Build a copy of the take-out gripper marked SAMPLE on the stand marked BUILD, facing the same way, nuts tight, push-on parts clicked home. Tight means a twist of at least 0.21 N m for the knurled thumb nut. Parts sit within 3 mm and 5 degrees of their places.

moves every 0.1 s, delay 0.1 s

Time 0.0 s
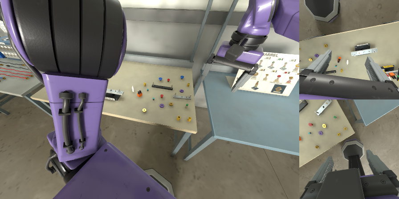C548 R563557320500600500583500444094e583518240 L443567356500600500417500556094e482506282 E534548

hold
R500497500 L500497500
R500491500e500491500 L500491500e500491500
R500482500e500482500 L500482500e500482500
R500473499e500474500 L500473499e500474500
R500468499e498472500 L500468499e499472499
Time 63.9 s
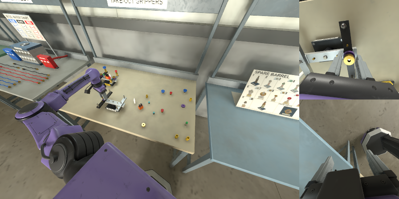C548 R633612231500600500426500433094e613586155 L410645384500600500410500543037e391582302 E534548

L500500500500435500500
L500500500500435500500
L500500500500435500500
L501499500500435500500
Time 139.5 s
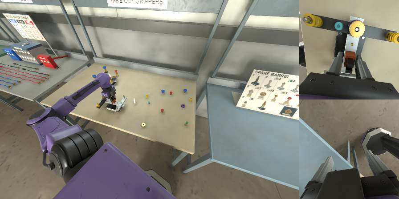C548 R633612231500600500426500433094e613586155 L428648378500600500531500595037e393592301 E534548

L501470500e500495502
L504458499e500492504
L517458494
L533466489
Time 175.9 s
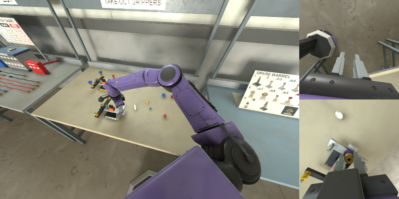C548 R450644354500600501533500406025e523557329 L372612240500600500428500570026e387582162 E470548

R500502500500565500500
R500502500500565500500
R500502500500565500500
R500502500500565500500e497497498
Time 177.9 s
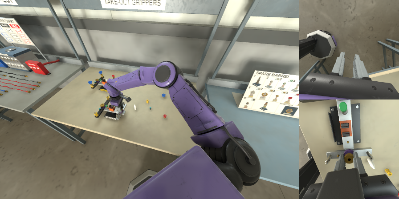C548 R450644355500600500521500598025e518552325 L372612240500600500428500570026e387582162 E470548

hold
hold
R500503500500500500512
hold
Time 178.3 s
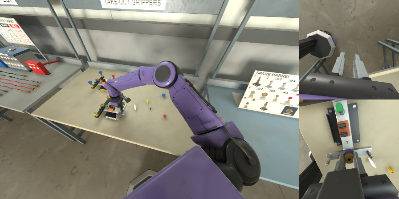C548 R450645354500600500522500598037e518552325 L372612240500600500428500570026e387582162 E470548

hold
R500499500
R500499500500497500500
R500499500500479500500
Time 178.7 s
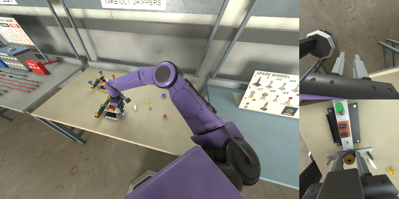C548 R450645354500600500521500598037e519552325 L372612240500600500428500570026e387582161 E470548

R500500500500458500500
R500499500500442500500
R501500500500436500500
R500499500500435500500
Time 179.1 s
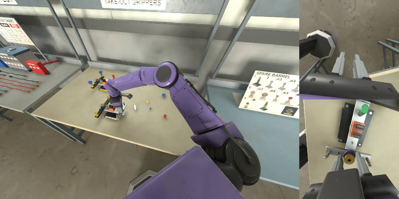C548 R450645354500600499464500593037e520553326 L372612240500600500428500570026e387582161 E470548

R501499500500435500500
R500499500500435500500
R500500500500435500500
R500500500500435500500
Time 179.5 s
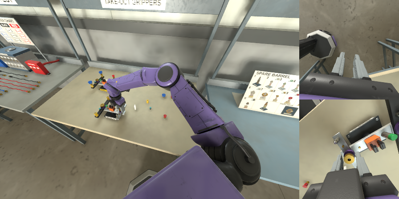C548 R450645354500600499408501540037e521555327 L372612240500600500428500570026e387582161 E470548

R500500500500435500500
R500500500500435500500
R500500500500435500500e502500500
R501500500500436500500
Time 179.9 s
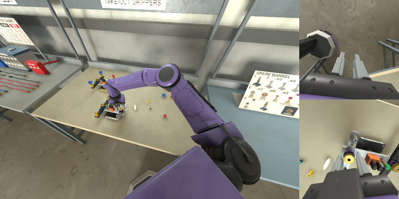C548 R450645354501600500407501463037e522556328 L372612240500600500428500570026e387582161 E470548

R500500500500435500500
R500500500500435500500
R500500500500435500500
R500500500500435501500
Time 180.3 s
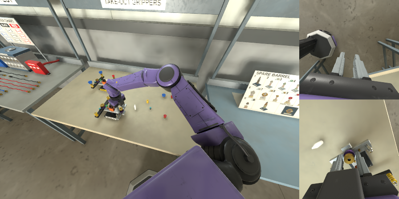C548 R450645354501600500460501408037e522557329 L372612240500600500428500570026e387582161 E470548

R500500500500435500500
R500500500500435500500
R500500500500436500500
R500500501500436500500
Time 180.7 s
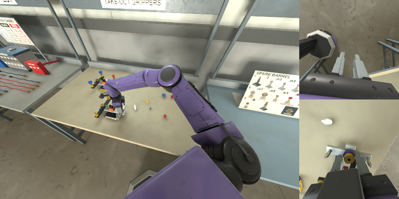C548 R450645354500600501536501407037e523558329 L372612240500600500428500570026e387582161 E470548

R500500500500435500500e500500500
R500500500500435500500
R500500500500435500500
R500500500500435500500
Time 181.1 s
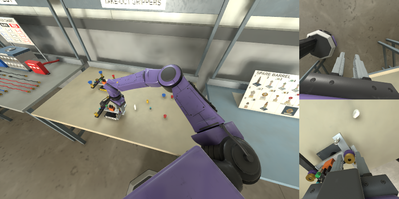C548 R450644354499600501591501460037e524558329 L372612240500600500428500570026e387582161 E470548

R500500500500435500500
R501500500500435499500
R501500500500439499500
R500500500500457499500
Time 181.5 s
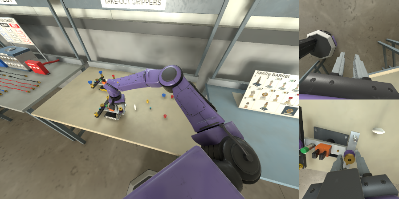C548 R450644354500600500594500535037e524559330 L372612240500600500428500570026e387582161 E470548

R500499500500478500500
hold
R500499500500499500463
R500500500
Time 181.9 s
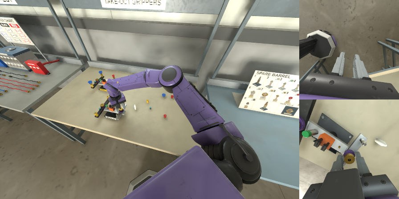C548 R450644354500600500585500553035e524559330 L372612240500600500428500570026e387582161 E470548

hold
hold
R500500500500504500500
R500500500500522500500
R500500500500543500500
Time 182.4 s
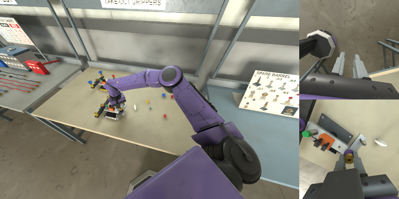C548 R450644354500600500586500550025e524559330 L372612240500600500428500570026e387582161 E470548

R500501500500558500500e498498499
R500501500500564500500
R500501500500565500500
R500501500500566500500
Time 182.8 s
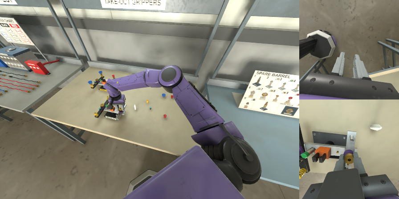C548 R450645355500600500599500485025e524559330 L372612240500600500428500570026e387582162 E470548

R500501500500566500500
R500501500500566500500e498497498
R500501500500565500500
R500501500500565500500
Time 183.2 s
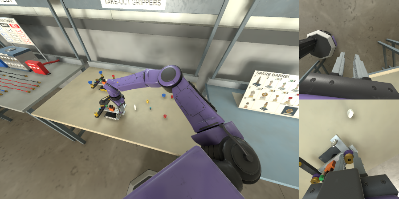C548 R450644355500600500559500419025e523558329 L372612240500600500428500570026e387582162 E470548

R500501500500566500500
R499501500500566500500
R499501500500566500500
R499501500500565500500e497495497
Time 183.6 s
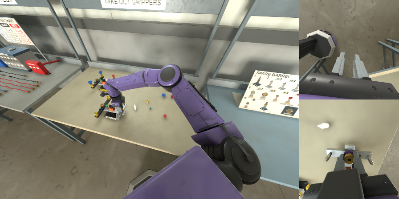C548 R450644354500600500484500401025e523557329 L372612240500600500428500570026e387582162 E470548

R500501500500565500500
R500501500501566500500
R500501500500566500500
R500501500500566500500
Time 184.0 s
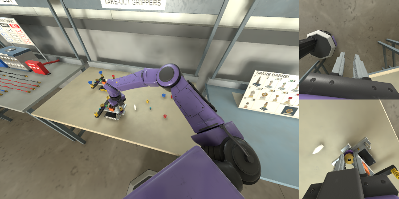C548 R450645354500600500418500442025e522556328 L372612240500600500428500570026e387582162 E470548

R500501500500565500500
R500501500500566500500
R500501500500566500500
R500501500500566500500e495496497
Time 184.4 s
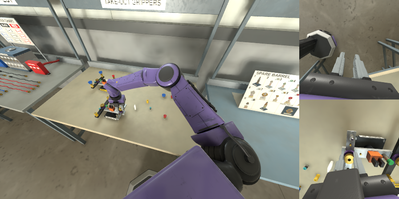C548 R450645354500600500402500518025e521555328 L372612240500600500428500570026e387582162 E470548

R500501500500565500500
R500501500500565500500
R500501500500566500500
R500501500500566500500
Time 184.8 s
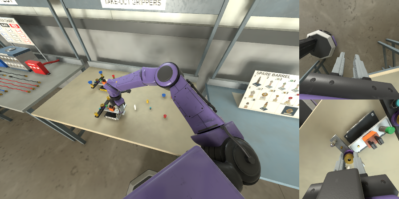C548 R450645354500600500443500582025e520554327 L372612240500600500428500570026e387582162 E470548

R500501500500566500500
R500501500500562500500
R500501500500544500500
hold
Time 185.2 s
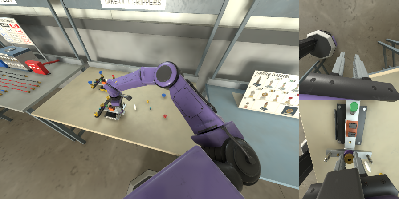C548 R450645354500600500517500599025e519552326 L372612240500600500428500570026e387582162 E470548

hold
hold
hold
R500501500500500500512
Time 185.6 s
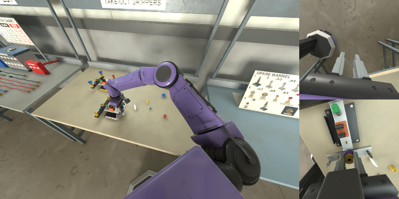C548 R450645354500600500528500596025e519552326 L372612240500600500428500570026e387582161 E470548

hold
hold
hold
R500499500500496500500
R500499500500478500500e499499499
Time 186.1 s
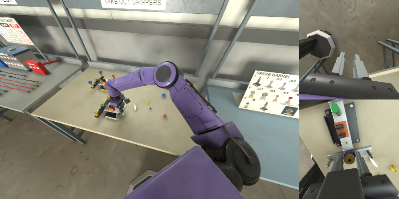C548 R450645354500600500528500596037e519552326 L372612240500600500428500570026e387582161 E470548

R500500500500457500500
R500500500500442500500
R500500500500436500500
R500500500500435500500
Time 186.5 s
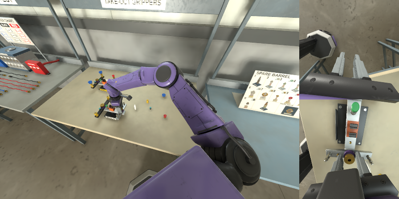C548 R450645354500600500479500598037e520553326 L372612240500600500428500570026e387582161 E470548

R501500500500435500500
R501500500500435500500
R500500500500435500500
R500500500500435500500
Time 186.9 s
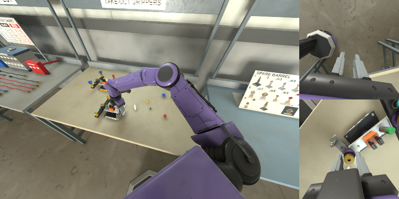C548 R450645354500600500416500554037e521555328 L372612240500600500428500570026e387582161 E470548

R500500500500435500500e501500500
R500500500500435500500
R500499500500435500500
R500499500500435500500
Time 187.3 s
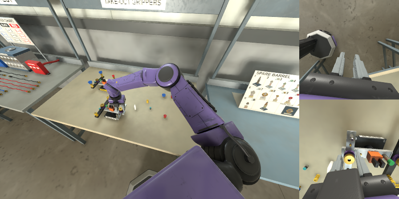C548 R450645354500600500402500478037e521556328 L372612240500600500428500570026e387582161 E470548

R500500501500435500500
R501501500500435500500
R500500500500436500500
R500500500500436500500
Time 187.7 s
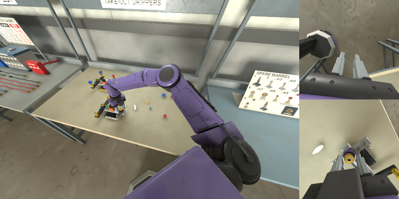C548 R450645354501600500446500416037e522557329 L372612240500600500428500570026e387582161 E470548

R500500500500435500500
R500500500500435500500
R500500500500435500500
R500500500500435500500
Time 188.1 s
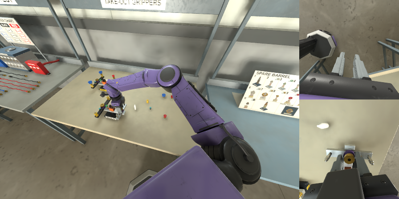C548 R450645354500600501522501402037e523558329 L372612240500600500428500570026e387582161 E470548

R501500500500435500500e501500501
R500500500499435500500
R500500500500435500500
R500500500500435500500
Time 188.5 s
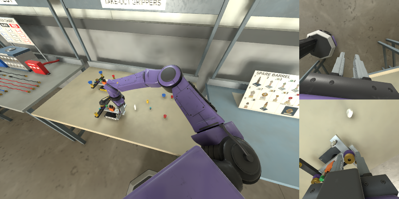C548 R450645354500600500584500446037e524559330 L372612240500600500428500570026e387582161 E470548

R500500500500435500500
R500500500500435500500
R500500500500439500500
R500499500500457500500
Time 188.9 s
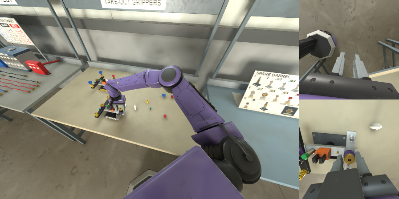C548 R450645354499600500598501522037e524560330 L372612240500600500428500570026e387582161 E470548

hold
hold
R500500500500499500463
hold
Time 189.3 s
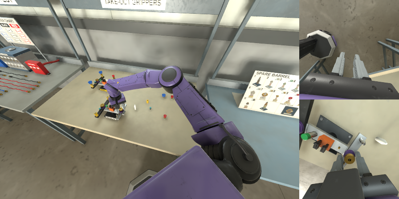C548 R450645354499600500588501548032e524560330 L372612240500600500428500570026e387582161 E470548

hold
hold
R500500500500504500500
R500500500500522500500
R500500500500542500500
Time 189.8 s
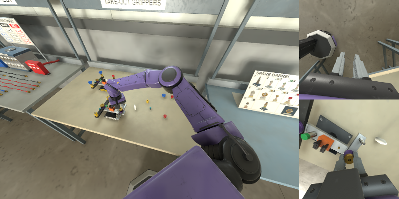C548 R450645354500600500589500546025e524560330 L372612240500600500428500570026e387582161 E470548

R500500500500557500500e498496498
R500500500500563500500
R500500500500565500500
R500501500500565500500
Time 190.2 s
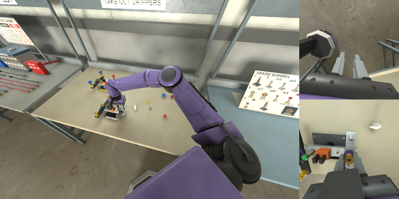C548 R450645354500600500598500481025e524558330 L372612240500600500428500570026e387582161 E470548

R500501500500565500500
R500501500500565500500
R500501500500565500500
R499501500500565500500e497496497
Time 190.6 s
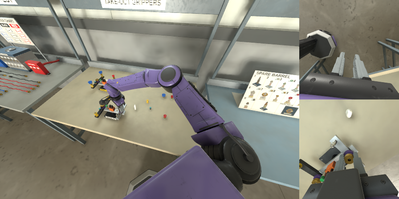C548 R450645355500600500556500417025e523558329 L372612240500600500428500570026e387582162 E470548

R499501500500564500500
R499501500500564500500
R499501500500564500500
R500501500500565500500
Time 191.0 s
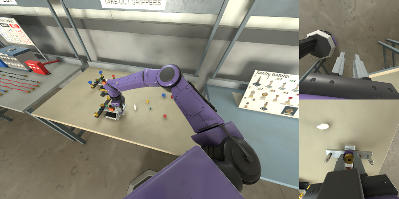C548 R450645355500600500482500402025e522557329 L372612240500600500428500570026e387582162 E470548

R500501500500565500500
R500501500500565500500
R500501500500565500500
R500501500500565500500
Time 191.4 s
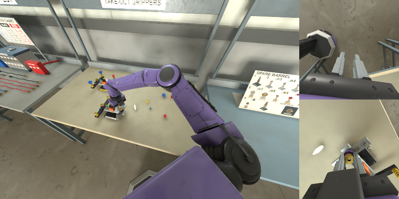C548 R450645354500600500418500443025e522556328 L372612240500600500428500570026e387582162 E470548

R500501500500565500500e496495497
R500501500500564500500
R500501500500564500500
R500501500500565500500
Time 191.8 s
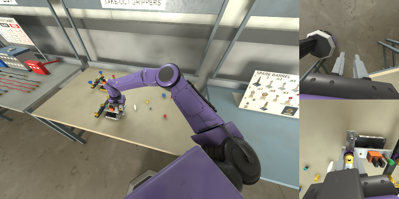C548 R450645354500600500402500518025e521555328 L372612240500600500428500570026e387582162 E470548

R500501500500565500500
R500501500500565500500
R500501500500564500500
R500501500500565500500
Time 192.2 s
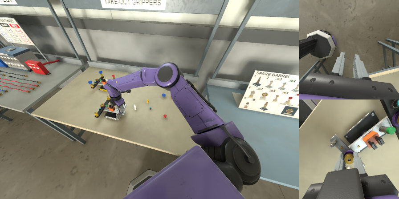C548 R450645354500600500443500582025e520554327 L372612240500600500428500570026e387582162 E470548

R500501500500565500500
R500501500500561500500e494495496
R500501500500543500500
R500501500500522500500
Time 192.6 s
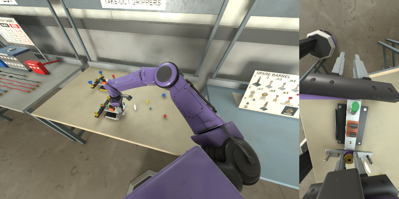C548 R450645354500600500515500599025e519553326 L372612240500600500428500570026e387582161 E470548

hold
hold
hold
R500501500500500500512
